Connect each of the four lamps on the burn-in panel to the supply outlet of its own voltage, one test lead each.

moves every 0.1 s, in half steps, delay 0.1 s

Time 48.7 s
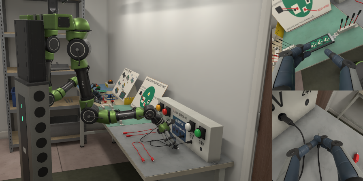C513 R562660622553566447455469416000t500492643i512499645m488514646e438624633 L436641770574565519496532405036t500527646i512474646m488474646e349624708

R471464623512420501500t500509496i500493496m500490496
R471472623513418500500t500512494i500491495m500488495
R474480624515416499500t500513494i500490495m500486495
R479490621516416496500t500515492i500489494m500485494
R484496618516418496500t500515492i500488493m500484493
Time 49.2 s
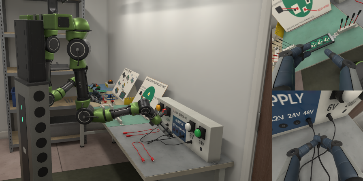C513 R557655648572569489508476403000t500493642i512498644m488514646e433625633 L436641770574565519496532405036t500527646i512474646m488474646e349624708

R489498609514426493500t500516492m500483493
R491500597513434491500t500515492
R496500581512446492500
R502502564510456493500
R506502546506470495500
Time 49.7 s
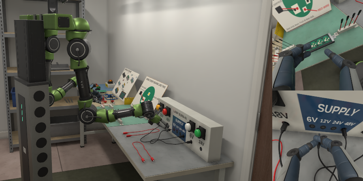C513 R556655669571564529551482416000t500494642i512497644m488514646e439624633 L436641770574565519496532405036t500527646i512474646m488474646e349624708

R508504529503482496500t500510496i500492496m500487495
R508500516501490497500t500504499i500497499m500492497
Rt500503499
Rt500504498
R498500501t500506498
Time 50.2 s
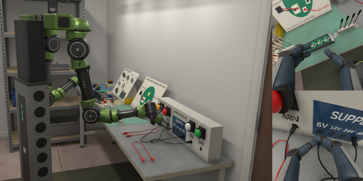C513 R558655672570562534555482419000t500492643i512498645m488514646e442624634 L436641770574565519496532405036t500527646i512474646m488474646e349624708

hold
hold
hold
R504504503499508503500
R509508504499514503500
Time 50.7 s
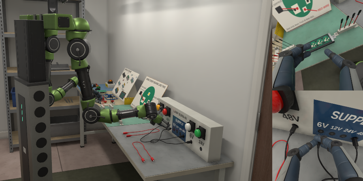C513 R558656672570563534555482418000t500492644i512498645m488514646e442624634 L436641770574565519496532405036t500527646i512474646m488474646e349624708

R513510504499516503500
R513508504499514503500
R513504504
R513502504
R512500505
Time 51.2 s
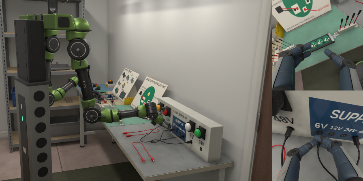C513 R561658673572564527548482414000t500492644i512498645m488514646e444623634 L436641770574565519496532405036t500527646i512474646m488474646e349624708

R511498503
R509498504t500507496i500495497m500491497
R509498504t500510495i500493496m500490496
Rt500511495i500491496m500488496
Rt500513494i500490495m500486495
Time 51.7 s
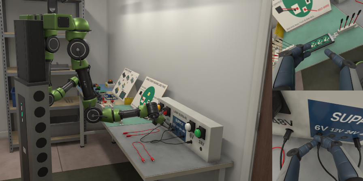C513 R562658674571565527548483414000t500493643i512498645m488514646e445623635 L436641770574565519496532405036t500527646i512474646m488474646e349624708

Rt500515493i500489494m500484494
R504498500t500517491i500487492m500483493
hold
Ri500488493
R507498501t500516492
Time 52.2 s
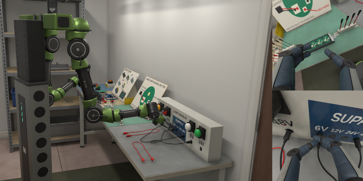C513 R562658674571565527548483414000t500494642i512497644m488514646e445623635 L436641770574565519496532405036t500527646i512474646m488474646e349624708

R511498503
R516498505
R519498506
R519498506
R513500504
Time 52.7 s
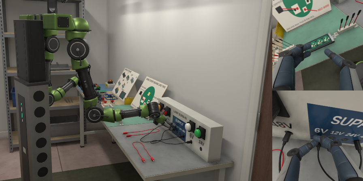C513 R565658675572564527548482414000t500494642i512497644m488514646e447623635 L436641770574565519496532405036t500527646i512474646m488474646e349624708

hold
hold
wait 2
R503498501500500500500t500512494i500491495m500486494
R497498499t500504498i500497498m500495498
Rt500499500i500501500m500501500
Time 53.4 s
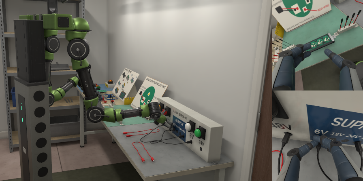C513 R565658675571565527548483414000t500493642i512497644m488514646e448623635 L436641770574565519496532405036t500527646i512474646m488474646e349624708

R496498497t500498500i500502500m500502500
R490498494501490497500t500497500i500503500m500503500
R482498487501480497500t500499500
R473498482501472497500
R472496481501472497500t500499501i500505501
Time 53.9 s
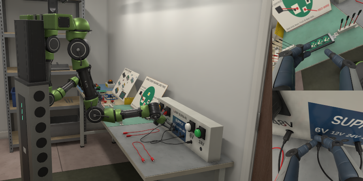C513 R562658674570564533555482418000t500491642i512500644m488518646e447623634 L436641770574565519496532405036t500527646i512474646m488474646e349624708

R479496486501480497500t500496502i500512502m500499500
Rt500495502i500513502m500497500
Rt500495502
R498498501500498500500t500501502i500497501
R498498501i500496500m500496500
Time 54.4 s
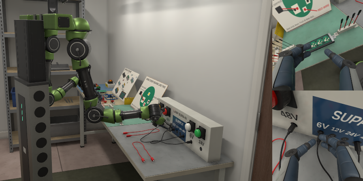C513 R560657672567563539562482424010t500486645i512512646m488515646e447623633 L436641770574565519496532405036t500527646i512474646m488474646e349624708

Rt500504500i500495500m500496500
Rt500506500i500495500
Rt500506500m500496500
Rm500496500
Rt500501500m500496501
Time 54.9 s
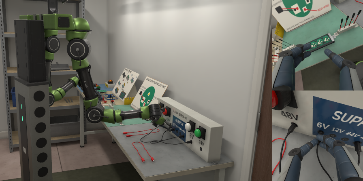C513 R560657672567563540562482424000t500493646i512505647m488511647e447623633 L436641770574565519496532405036t500527646i512474646m488474646e349624708

Rm500495500
Rt500505498i500497499m500498499
Rt500508496i500495498m500497498
hold
Rt500507497m500496498
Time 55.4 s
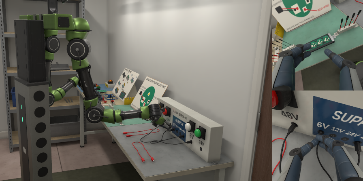C513 R560657672567563540562482424000t500495645i512503646m488510647e447623633 L436641770574565519496532405036t500527646i512474646m488474646e349624708

Rt500506498m500495498
R503500501
R505500502
R511500503
R514498506
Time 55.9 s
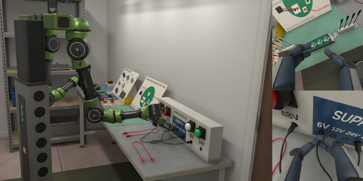C513 R560657672567563540562482424000t500495645i512503646m488510647e448623633 L435641770574565519496532405036t500527646i512474646m488474646e349624708

R517498507
R519498506
R519498506
hold
hold
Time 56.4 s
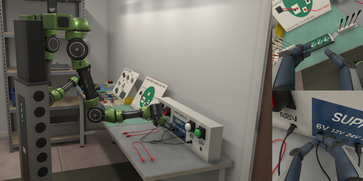C513 R561657673566564540562482424000t500495645i512503646m488510646e449622633 L435641770574564519496532405036t500527646i512474646m488474646e349624708

hold
R504500503t500503499i500498499m500498499
R497498499500500500500t500499500i500499500m500500501
R495498498t500498500i500502500m500502500
Rt500497500i500503500m500503500
R494500496t500496500i500505500m500505500
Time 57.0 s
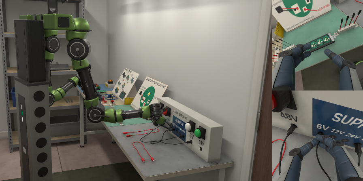C513 R561657673566564539562482424000t500493645i512504646m488511646e449622634 L436641770574565519496532405036t500527646i512474646m488474646e349624708

R489498497t500501500i500501500m500501500
R483490493t500491500i500510500m500508500
R477482490500502500500t500488500i500513500m500510500
R465472475498510501500m500507500
R455468460497522504500t500497500i500504500m500499500
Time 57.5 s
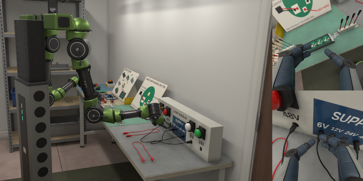C513 R558655671567564538561482423020t500481645i512517646m488521646e445623633 L436641770574565519496532405036t500527646i512474646m488474646e349624708

R451472435494540505500t500492500i500508500m500505500
R452482416491558509500i500508500
R456492401489570510500t500493500
R458496393488578511500
R458500389487580509500
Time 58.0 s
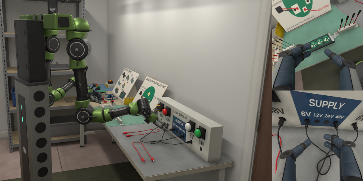C513 R548652654571570508529480407035t500473646i512525647m488525646e429625633 L436641770574565519496532405036t500527646i512474646m488474646e349624708

R458502387484582508500
R458504384485582506500
R458508384484582504500
R459510382486582498500
R459512382487582497500
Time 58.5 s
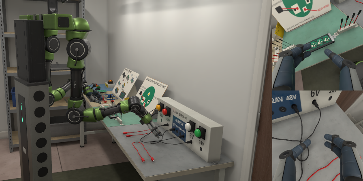C513 R540654629559571462476471407036t500473646i512526647m488525646e418625632 L436641770574565519496532405036t500527646i512474646m488474646e349624708

R459514382488582495500
R463516384490580494500
R465516392490574494500
R469518401492566493500
R474520414493554495500
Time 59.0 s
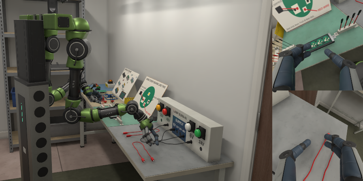C513 R532657606532567433431468435036t500473646i512526647m488525646e416625633 L436641770574565519496532405036t500527646i512474646m488474646e349624708

R481522429495542496500
R488522450496528497500
R492518468497516499500
R496512484
R498506492
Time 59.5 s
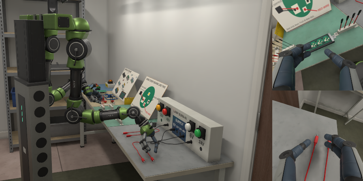C513 R529661595519564426419468451036t500473646i512526647m488525646e418625633 L436641770574565519496532405036t500527646i512474646m488474646e349624708

R498502496500502500500
hold
hold
hold
R500506496t500504500i500496500m500496500
R501512493t500505500i500495500m500495500
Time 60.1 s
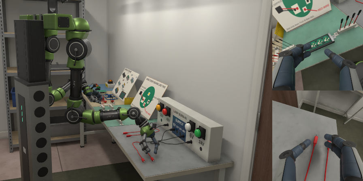C513 R529661595518564426418468452035t500474646i512525647m488525646e418625633 L436641770574565519496532405036t500527646i512474646m488474646e349624708

R503520489500498500500t500505500
R507526487t500505500i500495500m500495500
R507528487t500505500i500495500m500495500
R505528488t500501500i500499500m500499500
R503522492t500507498i500495499m500495499
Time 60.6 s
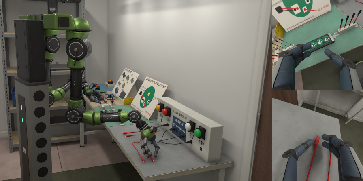C513 R530667593519564426419467451020t500481646i512518647m488518646e420625633 L436641770574565519496532405036t500527646i512474646m488474646e349624708

R500516496t500501500i500498500m500499500
Rt500505498i500496499m500496499
R497506499t500508497i500493498m500493498
Rt500498501i500500501m500500501
R497502499t500499502i500498501m500499501
